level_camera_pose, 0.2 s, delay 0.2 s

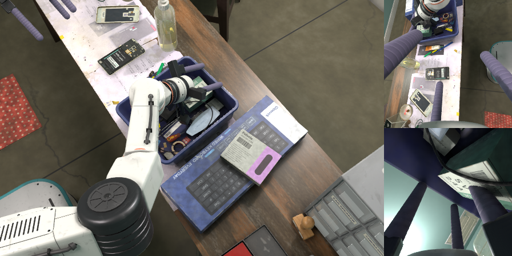R 28 951 604, 62 55 56, -46 83 -31, 76. L -350 748 662, 59 65 -48, -68 8 -73, 116. Camera 1014, -1 90 43, 100 1 0
R507738401562555556454583469076 L413687415559565452432508427116

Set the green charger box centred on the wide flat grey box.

R504728396563537568457590492067
